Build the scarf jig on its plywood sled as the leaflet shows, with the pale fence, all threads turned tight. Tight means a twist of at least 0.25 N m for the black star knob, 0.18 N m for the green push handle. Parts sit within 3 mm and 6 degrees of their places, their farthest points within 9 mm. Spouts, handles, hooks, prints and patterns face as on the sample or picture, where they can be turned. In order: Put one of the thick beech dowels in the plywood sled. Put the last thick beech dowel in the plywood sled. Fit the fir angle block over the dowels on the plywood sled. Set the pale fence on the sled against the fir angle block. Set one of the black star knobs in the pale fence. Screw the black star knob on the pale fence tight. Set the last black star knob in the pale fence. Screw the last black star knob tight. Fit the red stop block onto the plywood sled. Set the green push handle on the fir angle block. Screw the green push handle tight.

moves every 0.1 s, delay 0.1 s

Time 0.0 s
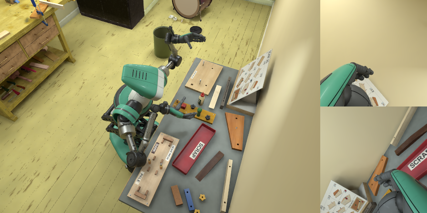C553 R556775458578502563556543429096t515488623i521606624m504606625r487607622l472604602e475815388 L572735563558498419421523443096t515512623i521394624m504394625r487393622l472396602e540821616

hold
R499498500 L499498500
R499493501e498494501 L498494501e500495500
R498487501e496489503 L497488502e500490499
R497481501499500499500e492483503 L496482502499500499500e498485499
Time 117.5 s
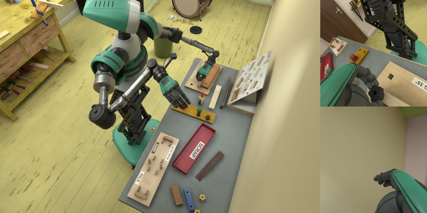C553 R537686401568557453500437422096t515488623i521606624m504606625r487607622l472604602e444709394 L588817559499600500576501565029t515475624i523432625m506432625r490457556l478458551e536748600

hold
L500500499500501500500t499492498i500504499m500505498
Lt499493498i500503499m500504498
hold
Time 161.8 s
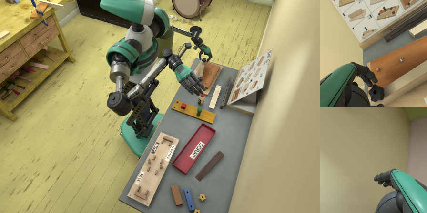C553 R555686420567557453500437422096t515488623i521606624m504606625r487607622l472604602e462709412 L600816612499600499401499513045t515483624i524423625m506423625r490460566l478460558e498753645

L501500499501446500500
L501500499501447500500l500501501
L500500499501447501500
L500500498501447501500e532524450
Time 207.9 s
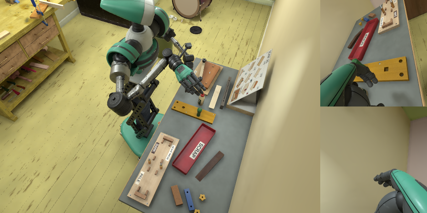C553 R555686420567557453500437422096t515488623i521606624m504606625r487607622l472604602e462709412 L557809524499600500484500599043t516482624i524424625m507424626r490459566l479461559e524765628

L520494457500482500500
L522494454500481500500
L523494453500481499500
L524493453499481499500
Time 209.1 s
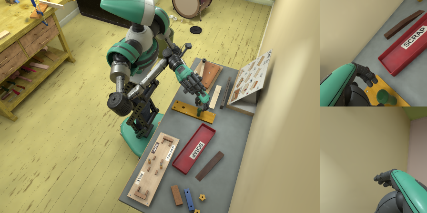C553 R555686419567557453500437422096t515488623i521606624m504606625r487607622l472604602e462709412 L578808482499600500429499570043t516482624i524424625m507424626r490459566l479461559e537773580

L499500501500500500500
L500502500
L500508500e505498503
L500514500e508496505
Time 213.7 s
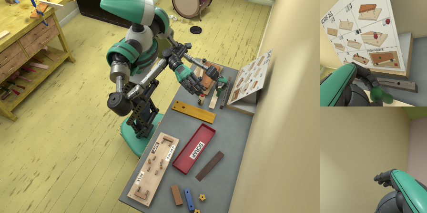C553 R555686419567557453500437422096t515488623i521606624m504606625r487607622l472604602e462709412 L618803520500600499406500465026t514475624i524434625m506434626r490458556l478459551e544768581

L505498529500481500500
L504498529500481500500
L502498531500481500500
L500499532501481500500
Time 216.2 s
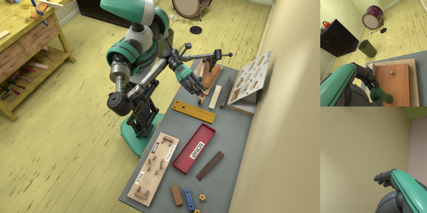C553 R555686419567557453500437422096t515488623i521606624m504606625r487607622l472604602e462709412 L611805584501600500510500401026t515475624i524434626m506434626r490457556l478459551e531775574

L500505499
L500505500
L499505500
L499503500
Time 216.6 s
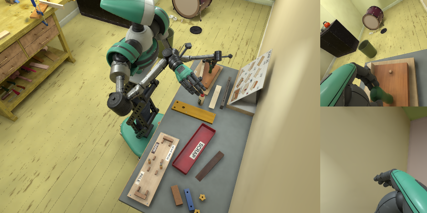C553 R555686419567557453500437422096t515488623i521606624m504606625r487607622l472604602e462709412 L612808584501600501510501401026t515475624i524434626m506434626r490457556l478459551e531775574

hold
Lt501483496i498509497
hold
L500500500500502500500
L500500500499508500500
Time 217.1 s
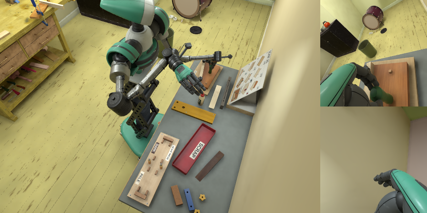C553 R555686420567557453500437422096t515488623i521606624m504606625r487607622l472604602e462709412 L611809584501600501510501401026t515475624i523434625m506434626r490457556l478459551e531775574

L500500500499517501500
L500500500499531501500
L500500500500544500500e472513536
L500500500500550499500e473510559
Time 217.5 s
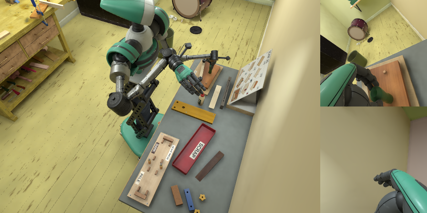C553 R555686419567557453500437422096t515488623i521606624m504606625r487607622l472604602e462709412 L611809584500600499477499403026t515475624i523434625m506434626r490457556l478459551e526777578

L500500500500551500500e476503565
L500500500499552500500
L500500499499552500500
L500500499500551500500
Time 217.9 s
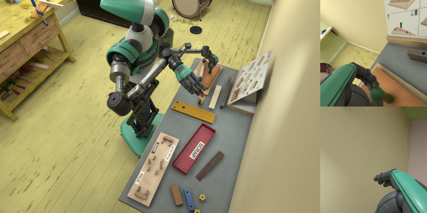C553 R555686420567557453500437422096t515488623i521606624m504606625r487607622l472604602e462709412 L611809584499600500423499436026t515475624i523434625m506435626r490457556l478459551e516779601

L500500500500551500500e492481553
L500500500499551500500
L499501500499551500500
L499501500499551500500
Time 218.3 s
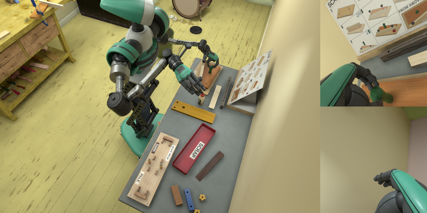C553 R555686420567557453500437422096t515488623i521606624m504606625r487607622l472604602e462709412 L611809584499600500401499514026t515475624i523434625m506434626r490457556l478459551e512772622

L500501500499551500500
L500501500499551501500e527473521
L500501501499551501500t500483495
L500501501499552501500
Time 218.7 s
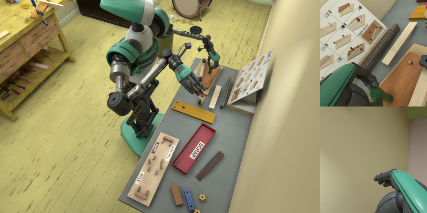C553 R555686420567557453500437422096t515488623i521606624m504606625r487607622l472604602e462709412 L611809584499600501437499577026t515475624i523434625m506434626r490457556l478459551e520759637

L500501501499552501500
L500501501499551501500
L500501501499551500500
L501501501500552500500
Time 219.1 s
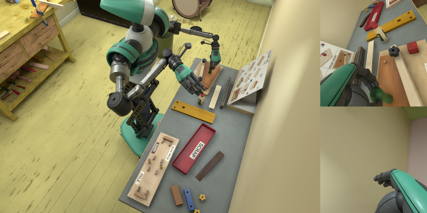C553 R555686419567557453500437422096t515488623i521606624m504606625r487607622l472604602e462709412 L611810584499600500506500600026t514475624i523435625m506435626r490457556l478459551e535754633

L501501500500551501500
L501501500501545501500
L501501500501537501500
L501501500501526500500
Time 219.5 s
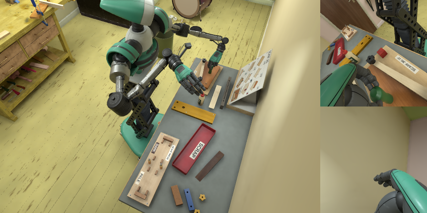C553 R555686420567557453500437422096t515488623i521606624m504606625r487607622l472604602e462709412 L611810584500600500568500574026t515475624i523435625m506435626r490457555l478459551e551751621

L501501501501515500500
L501501500501507500500
L501501500
hold
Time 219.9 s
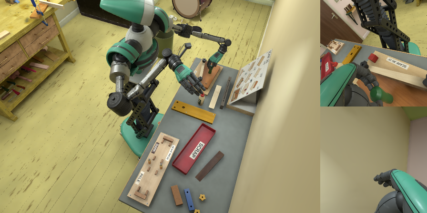C553 R555686419567557453500437422096t515488623i521606624m504606625r487607622l472604602e462709412 L611809584500600500581500559026t515475624i523435625m506435626r490457555l478459551e555749616

hold
L501499500500498501500t499487497i499506499m500507497
L501498500500496501500t500496499i500502499m500502499
L501498500500489500500t500501500i500499500m500499500
L501498500501481500500t500501500m500499500
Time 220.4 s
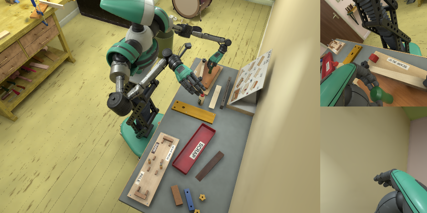C553 R555686420567557453500437422096t515488623i521606624m504606625r487607622l472604602e462709412 L611809584499600500580501560026t515475624i523434625m506434626r490457555l478459551e555749616

L500499500500465500500t500502500i500498500m500499500
L500499500500452499500t500502500i500498500m500498500
L500499501500446499500t501504500i500495500m500494500r500501502l500501501e460506539
L500499502500446500500m500494499
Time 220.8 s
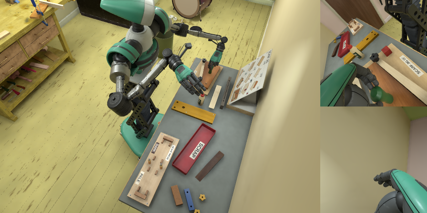C553 R555686419567557453500437422096t515488623i521606624m504606625r487607622l472604602e462709412 L611809584499600500553500585031t514478624i524432625m506432626r490457555l478459551e547752625

L500500501500446500500t500502500r500501505l500501504
L499500500500446500500t500499500r500501504
L499500499500446499500t500499500i500499500r500501507l501501506
L500500500500446499500e465506511
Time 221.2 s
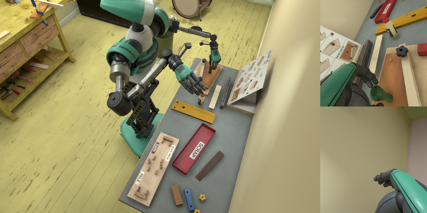C553 R555686420567557453500437422096t515488623i521606624m504606625r487607622l472604602e462709412 L611809585498600500468499595039t515481624i524427625m506426625r490459560l478460554e530753638

L500500500500446499500r500500504l501501504
L500499500500446499500r500500502e472528484
L500499499500446499500
L500500500501446499500
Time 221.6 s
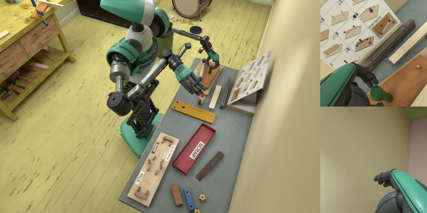C553 R555686420567557453500437422096t515488623i521606624m504606625r487607622l472604602e462709412 L611809585498600499411499545039t515480624i524427625m506426625r490459566l479461559e517758638

L501500500501446500500
L501500499501446500500
L500500499501446500500
L500500499502446500500
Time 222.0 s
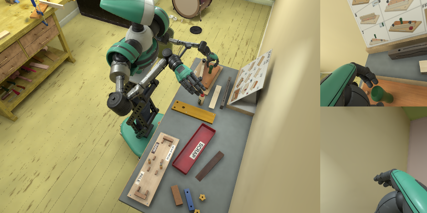C553 R555686420567557453500437422096t515488623i521606624m504606625r487607622l472604602e462709412 L611809585499600498405499470039t515480624i524427625m506426625r490460566l479461560e514773620

L500500499501446501500
L500500498501447501500e529504448
L500500497501453501500
L500499498501462501500
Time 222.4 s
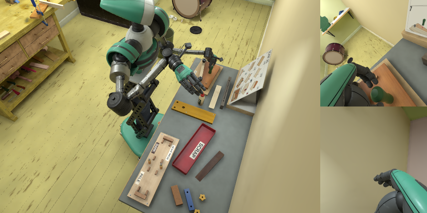C553 R555686419567557453500437422096t515488623i521606624m504606625r487607622l472604602e462709412 L611809585501600498453499412039t515480624i524427625m506426625r490460566l479461560e523778598

L499499498501474501500
L499499499501485501500
L500499500500493501500
hold
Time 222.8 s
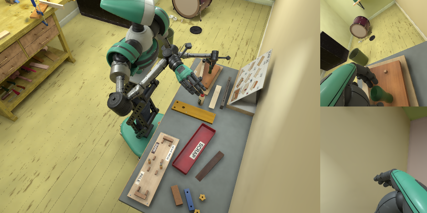C553 R555686419567557453500437422096t515488623i521606624m504606625r487607622l472604602e462709412 L611809584501600500492500400039t515480624i524427625m506426625r490460566l479461560e530777587

L500500500500500500500
hold
Lt500498500i500503500m500502500
L500500499500501500500t500492500i500508500m500508500
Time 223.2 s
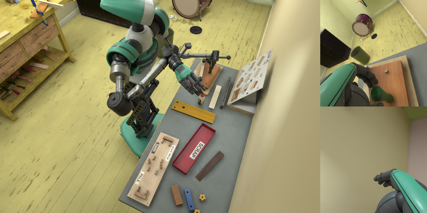C553 R555686420567557453500437422096t515488623i521606624m504606625r487607622l472604602e462709412 L611809584500600499494499400039t515480624i524427625m506426625r490460566l479461560e530776586

L500500500500502500500t500489500i500512500m500512500
L500500500500507500500t500489500i500511500m500512500
L499500500500514500500t500498499i499501499m500500499
L499501500500529500500t501490497i499503498m500501498r500500498l500499498
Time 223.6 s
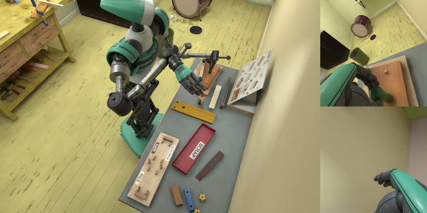C553 R555686419567557453500437422096t515488623i521606624m504606625r487607622l472604602e462709412 L611809584500600500489500401027t515476625i525433627m506433626r490460566l479461560e530777587

L500501500500543500500t501484495i498507497m500504497r500500497l501500497e476504542
L500500501500551500500t501484495m500506497l501500497
L500500501500553500500t501483495i499511497m500508497r500500497l501500497
L500500501500553500500r500500497
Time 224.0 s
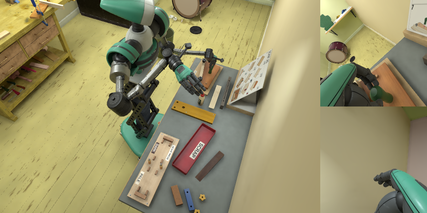C553 R555686419567557453500437422096t515488623i521606624m504606625r487607622l472604602e462709412 L611809584499600500439499421027t516474624i524432625m506433625r490460563l479461557e521778602

L500500501500553500500t500484496l500500498e483482554
L500500501499552500500m500507498r500500497l500500498
L500500500499552500500
L500500500499553500500i498510498r499499497l500499498
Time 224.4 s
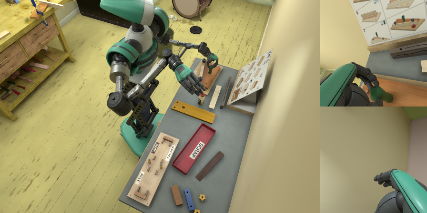C553 R555686420567557453500437422096t515488623i521606624m504606625r487607622l472604602e462709412 L611809584499600500401499484026t516474624i525433625m506433625r491460560l479461554e514771623

L500500500499553500500
L500500501499552500500
L500500501499552500500t502483496r500499498l500499499e527468518
L501500501499552500500
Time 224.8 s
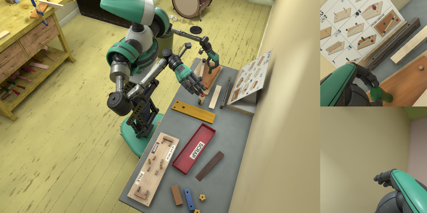C553 R555686420568557453500437422096t515488623i521606624m504606625r487607622l472604602e462709412 L611810584499600500413499549026t515474624i524433626m506433625r490459558l479460552e519756640

L501500500499553500500
L501501500499553500500
L501501500499553500500r500498499l500499500
L500501500500552500500
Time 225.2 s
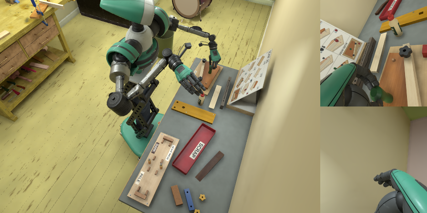C553 R555686420567557453500437422096t515488623i521606624m504606625r487607622l472604602e462709412 L611810584499600500479500598026t516474624i524433626m506433625r490458556l478459551e533750638

L500501500500551500500
L500500499500546501500
L500500499501538501500
L500500499501526500500
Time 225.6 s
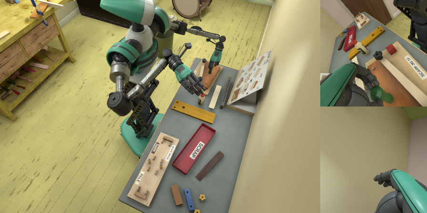C553 R555686420567557453500437422096t515488623i521606624m504606625r487607622l472604602e462709412 L611809584499600499549501587026t516474624i524433626m506433625r490457556l478458551e548750625

L500500500501516500500
hold
L500501500500502500500
hold
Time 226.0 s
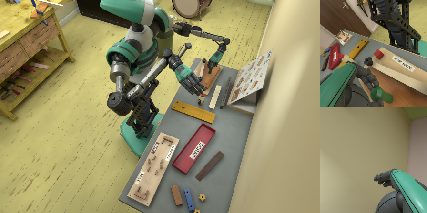C553 R555686420567557453500437422096t515488623i521606624m504606625r487607622l472604602e462709412 L611809584499600500570501571026t516474624i524433626m506433625r490457556l478458551e553749619

hold
L500500500501499500500t499487497i499507498m500505499
L500499500500496500500t500496499i500503499m500502499
L500499500500489500500t500501500i500499500m500499500
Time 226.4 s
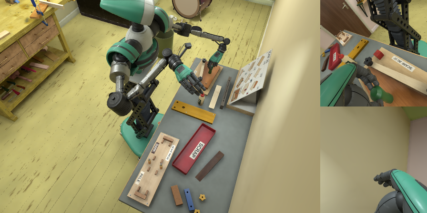C553 R555686420567557453500437422096t515488623i521606624m504606625r487607622l472604602e462709412 L611809584499600500570501572026t516474624i524433626m506433625r490457556l478458551e553749619

L500499500500481500500t500501500i500499500m500499500
L500499500500467500500t501501500i500498500m500498500
L499500501500454499500t501502500i500498500m500498500
L499500501500448499500t501504500i500494500m500495500r500501501l500501501
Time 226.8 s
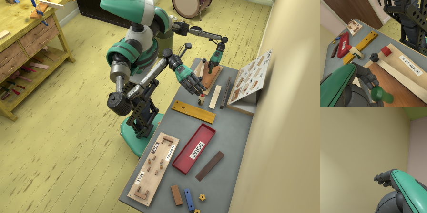C553 R555686419567557453500437422096t515488623i521606624m504606625r487607622l472604602e462709412 L611809584499600500547500588031t515477624i524431626m506431625r490457556l478458551e548750625

L499499501500448500500t500503500i499495500m500496500r500501502l500500503
L500499501499449500500t499502500i499497500r500502506l500501504
L500499500500449499500r500501504l501502506e465496524
L500499499500450499500t499500500i500501500r500502506
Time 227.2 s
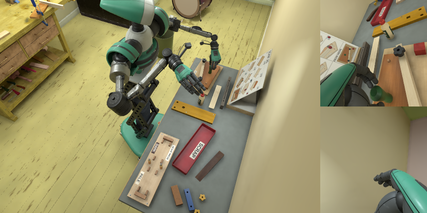C553 R555686420567557453500437422096t515488623i521606624m504606625r487607622l472604602e462709412 L611809585498600500484499599038t516480624i524426626m506427625r490458557l478458553e532750639

L499499499500451499500r500501505l500500502e473505509
L499500499500451499500r500501503l500500502
L500500500500449499500r500500502
L501499500500448499500e481539470
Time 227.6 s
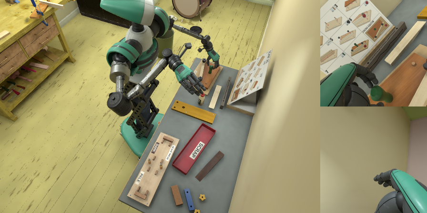C553 R555686420567557453500437422096t515488623i521606624m504606625r487607622l472604602e462709412 L610810585498600500417499556039t515480624i524427626m506427625r490460565l478460558e521752643

L501500500500448500500l501501501
L500500499501449500500
L500500499501449500500
L500500499501448500500
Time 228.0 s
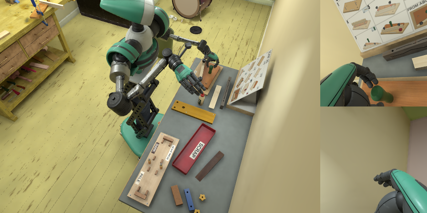C553 R555686420567557453500437422096t515488623i521606624m504606625r487607622l472604602e462709412 L611809585499600498401499486038t515480624i524427626m506427625r490460566l479461560e515768628

L500500499501448501500
L500500498501449501500
L500500498501450501500e527506450
L499500498501455501500
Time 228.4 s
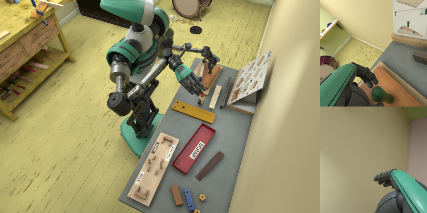C553 R555686420567557453500437422096t515488623i521606624m504606625r487607622l472604602e462709412 L611809585500600498430499429038t515480624i524427626m506427625r490460566l479461560e521777607

L499499498501462501500
L500499498501473501500
L500499499501484501500
L499500500500492501500
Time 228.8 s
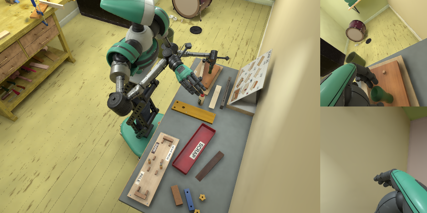C553 R555686419567557453500437422096t515488623i521606624m504606625r487607622l472604602e462709412 L611809584501600499486500401038t515480624i524427626m506427625r490460566l479461560e530776592

hold
hold
hold
L501499500500501500500t500498500i500503500m500502500
L501499500500503500500t500492500i500509500m500508500
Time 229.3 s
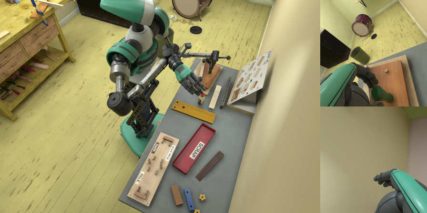C553 R555686420567557453500437422096t515488623i521606624m504606625r487607622l472604602e462709412 L611809584500600499493499400038t515480624i524427626m506427625r490460566l479461560e531776590

L500500500500507500500t500488500i500513500m500512500
L499500500500513500500t500489500i500507500m500511500
L500501500500529500500t500495498i499503498m500501498l500500499
L500502500500544500500t500488496i498506497m500502497r500500497l500500498e477502543
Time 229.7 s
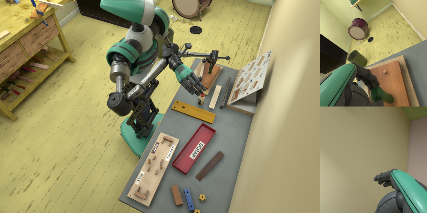C553 R555686419567557453500437422096t515488623i521606624m504606625r487607622l472604602e462709412 L611809584500600500483500401027t516476626i525433627m506433627r490460566l479461560e530776592

L500501500500551500500t501482494i498508497m500505496l501500497
L500500501500552500500r500500497
L500500501499552500500i499510498m500507498r500500497l501500497e479485554
L500500501499553500500r500500497
